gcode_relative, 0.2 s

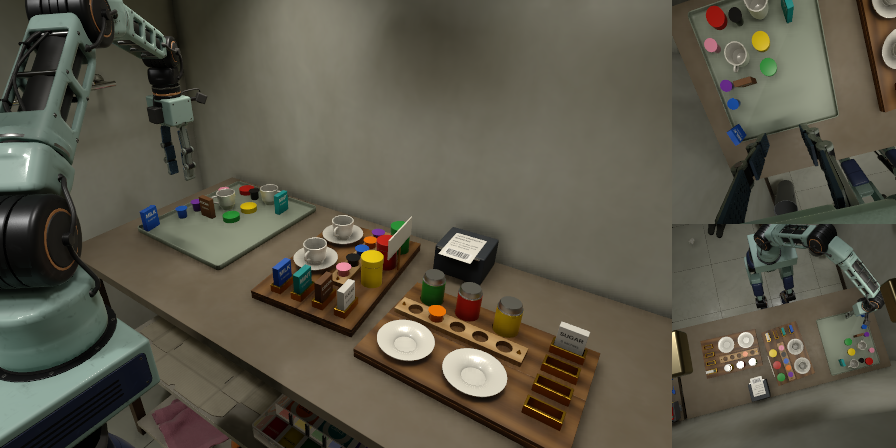R 522 390 997, -1 0 -100, -1 -100 0, 55. Base. Camera -110 -559 1424, 71 52 -49, 58 -81 -1

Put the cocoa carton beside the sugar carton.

G91 G1 X9.8 Y6.8 Z5.7 A-0.2 B-2.6 C0.0 S57.8
